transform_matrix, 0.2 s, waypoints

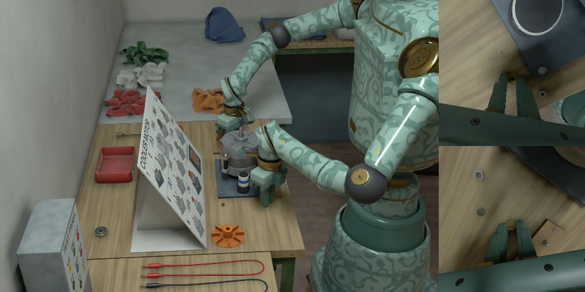R 496 -133 12, 0 1 -100, 71 70 0, 15. L 428 172 13, 1 -1 -100, -71 -70 0, 15. Base. Camera 635 1354 946, -5 -84 -53, -100 7 -1
right matrix: -0.702 0.712 -0.004 0.496 0.712 0.702 0.007 -0.133 0.008 0.002 -1.000 0.012; gripper: 0.015
left matrix: 0.702 -0.712 0.010 0.428 -0.712 -0.702 -0.006 0.172 0.011 -0.003 -1.000 0.013; gripper: 0.015
base: 0.000 0.000 0.000

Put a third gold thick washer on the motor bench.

right matrix: -0.702 0.712 -0.004 0.497 0.712 0.702 0.008 -0.133 0.009 0.002 -1.000 0.011; gripper: 0.010
left matrix: 0.702 -0.712 0.008 0.428 -0.712 -0.702 -0.006 0.172 0.010 -0.002 -1.000 0.012; gripper: 0.010
